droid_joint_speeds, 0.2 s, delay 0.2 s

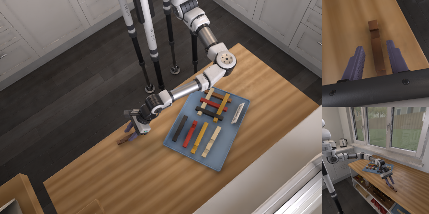R joints 5 80 86 96 99 49 1, 526 -584 39, -14 -70 -70, -98 20 0, 38. Torso joints 634. Base. Camera 1024 -606 1092, -43 19 -88, 60 79 -13

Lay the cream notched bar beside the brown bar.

[-0.46, 0.02, -0.03, 0.29, 0.05, 0.05, -0.23, 0.65, 0.000, 0.000, 0.000, 0.00]
